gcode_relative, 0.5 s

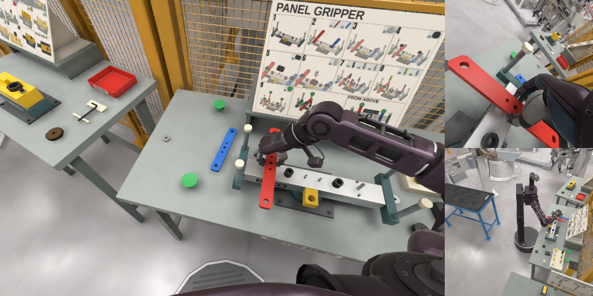R 400 -185 105, -2 -10 -99, 37 92 -10, 27, tips 12 15 104, 19 55 105, 5 55 106, -9 36 47, -18 35 43. Base. Head -8 55. Camera 122 -13 604, 57 -8 -82, -14 -99 0

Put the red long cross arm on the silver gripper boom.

G91 G1 X-0.2 Y0.0 Z-12.9 A0.0 B-0.5 C0.0 S12.6
